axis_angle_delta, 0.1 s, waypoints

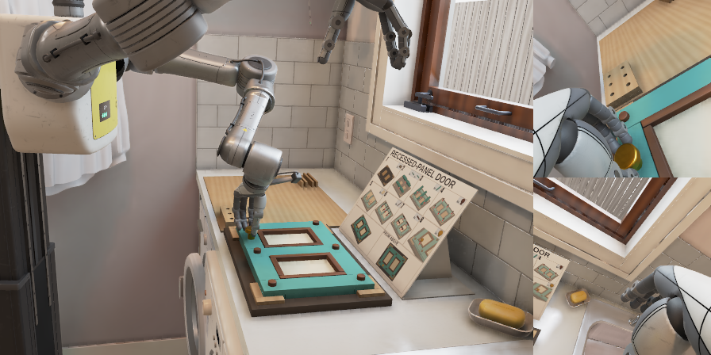R 626 -317 528, 0 0 -100, 99 -11 0, 104, tips 9 -10 133, 25 112 135, 7 113 135, -11 113 131. L 473 34 77, 0 0 -100, 30 -96 0, 27, tips 15 -30 134, 25 -74 136, 6 -73 136, -12 -67 132. Base. Camera 423 -1147 560, 7 96 -28, 100 -6 5

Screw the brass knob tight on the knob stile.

right position: 0.0 0.0 0.0; rotation: -0.40 -0.10 0.91 0.7
left position: 0.0 -0.1 0.0; rotation: -0.01 -0.01 1.00 35.6; gripper: 3.4; thumb: 0.0 0.3 0.0; index: 0.0 -0.4 0.0; middle: 0.0 -0.3 0.0; ring: 0.0 -0.2 0.0
base: 0.0 0.0 0.0
